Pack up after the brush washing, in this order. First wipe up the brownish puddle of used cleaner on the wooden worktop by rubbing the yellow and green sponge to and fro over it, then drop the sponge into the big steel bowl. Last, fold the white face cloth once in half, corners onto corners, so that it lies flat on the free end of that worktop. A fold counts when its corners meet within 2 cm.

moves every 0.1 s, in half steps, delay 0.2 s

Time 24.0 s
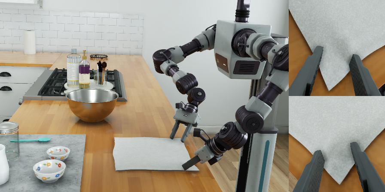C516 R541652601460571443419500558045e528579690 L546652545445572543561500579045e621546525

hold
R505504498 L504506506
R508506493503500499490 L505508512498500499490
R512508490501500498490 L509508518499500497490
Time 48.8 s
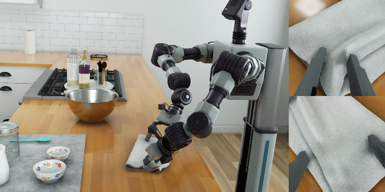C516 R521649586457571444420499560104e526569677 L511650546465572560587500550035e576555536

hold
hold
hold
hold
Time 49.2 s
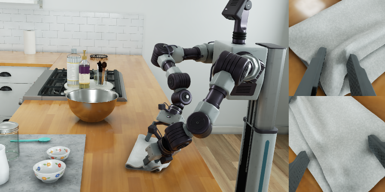C516 R521649586457571444420499560104e526569677 L511650546465572560587500550035e576555536

hold
hold
hold
hold
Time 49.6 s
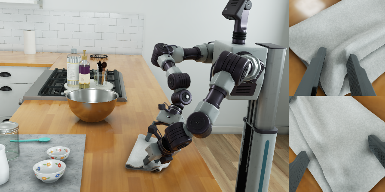C516 R521649586457571444420499560104e526569677 L511650546465572560587500550035e576555536

hold
hold
hold
hold
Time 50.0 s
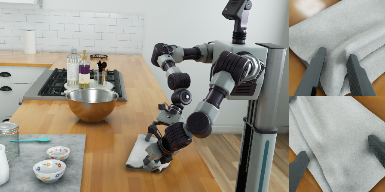C516 R521649586457571444420499560104e526569677 L511650546465572560587500550035e576555536

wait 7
L503498504498500499490
hold
L502500505500500500490
L502502505500500500490
L502502505500500500490
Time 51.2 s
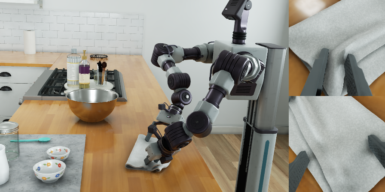C516 R521649586457571444420499560104e526569677 L511651546466572560587500550024e575554536

L499500506500502500490
L499500506500500500493
L502500505500500500495
L503500504
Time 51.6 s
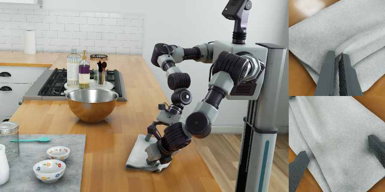C516 R521649586457571444420499560104e526569677 L511651546466572560587500549007e575555536

hold
hold
L503498504500500500490
hold
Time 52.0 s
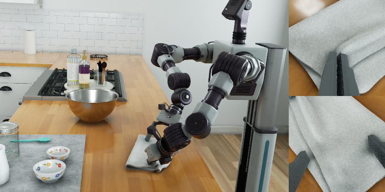C516 R521649586457571444420499560104e526569677 L511652546466572560587499550004e575555536

hold
hold
hold
hold
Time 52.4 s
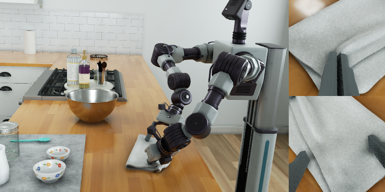C516 R521649586457571444420499560104e526569677 L511652547466572561587499550004e575555536

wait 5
L501482503
L499466502
L498458504
L498462504
L499476502
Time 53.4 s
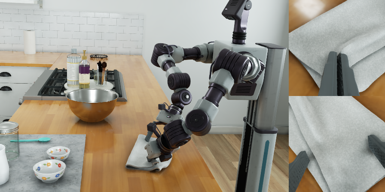C516 R521649586457571444420499560104e526569677 L510648546466572560587499550004e575553536

hold
hold
L503498504
hold
R500500509 L499496511
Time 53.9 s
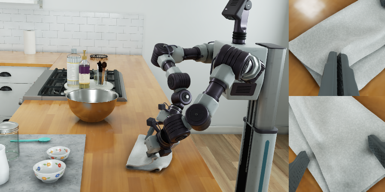C516 R521649586457571444420499560104e526569677 L510644546466572560587499550004e576550537

R493502521 L493496521
R483502536 L486498536
R478500547 L478498547
R474500554 L476498555
